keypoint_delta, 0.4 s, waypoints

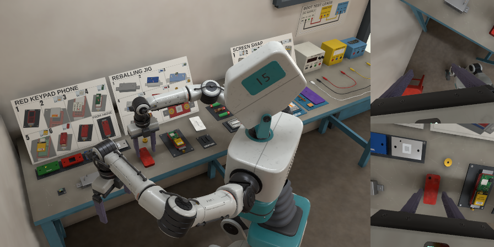R -174 1119 1121, 1 100 0, 89 -1 46, 64. L -234 993 735, 0 100 0, 46 0 89, 128. Base. Camera 1166, 0 65 76, 100 -1 0

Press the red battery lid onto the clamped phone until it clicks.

R497510499498499501498500501 L500500500500500500500500500 B500500500
